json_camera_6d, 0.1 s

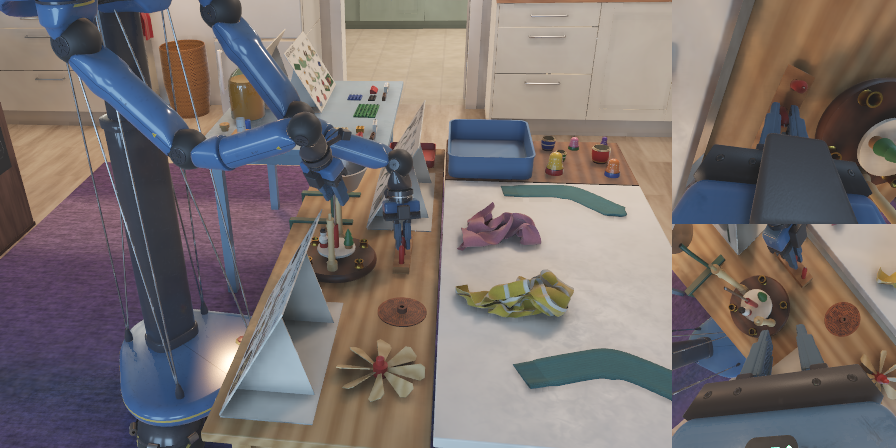R 0 -67 1667, 31 62 72, 78 28 -57, 35. L 182 57 1882, 7 98 19, -99 8 -7, 13. Base. Camera 999, -4 -88 -47
{"right": {"position": [0.000, -0.067, 1.667], "rotation": [0.551, -0.733, 0.399, 0.776, 0.275, -0.567], "gripper": 0.035}, "left": {"position": [0.182, 0.057, 1.882], "rotation": [0.089, 0.185, -0.979, -0.994, 0.081, -0.075], "gripper": 0.013}, "base": [0.000, 0.000, 0.000]}

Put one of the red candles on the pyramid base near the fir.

{"right": {"position": [0.000, -0.067, 1.667], "rotation": [0.552, -0.732, 0.399, 0.776, 0.276, -0.568], "gripper": 0.035}, "left": {"position": [0.182, 0.055, 1.881], "rotation": [0.089, 0.185, -0.979, -0.994, 0.081, -0.075], "gripper": 0.009}, "base": [0.000, 0.000, 0.000]}
